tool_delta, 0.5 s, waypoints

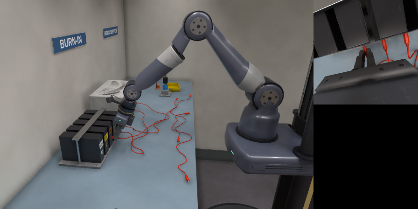R -171 494 885, -35 93 4, 12 0 99, 10. Camera 557, 0 37 93, 100 -1 0

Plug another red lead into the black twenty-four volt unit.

R513500504500502500490
